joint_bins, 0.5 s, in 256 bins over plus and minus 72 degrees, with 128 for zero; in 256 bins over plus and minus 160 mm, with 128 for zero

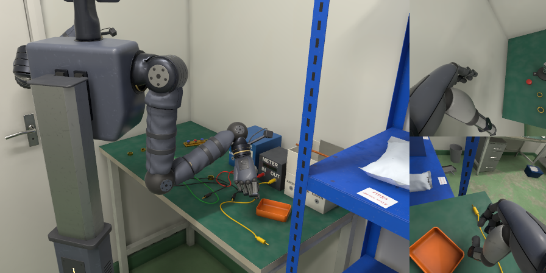R joints -8 -6 41 121 -41 -115 118, 183 -491 104, 11 -31 -94, -98 -18 -5, 10, tips 18 29 106, 18 64 108, 7 44 74, -10 40 66, -22 39 59. L joints 60 45 -34 111 50 -100 40, 561 253 404, 0 0 -100, -100 0 0, 96, tips 15 12 123, 21 -106 124, 4 -106 125, -13 -107 122, -28 -104 102. Torso joints 873. Base. Camera -917 -641 785, 88 27 -39, 29 -96 0

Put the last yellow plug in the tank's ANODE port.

149 122 165 109 115 129 145 28 128 128 128 128 128 128 128 128 128 128 128 128 128 128 128 128 128 128 128 128 128 128 255 128 128 128 128 128 128 128 128 128 128 128 128 128 128 128 128 128 128 128
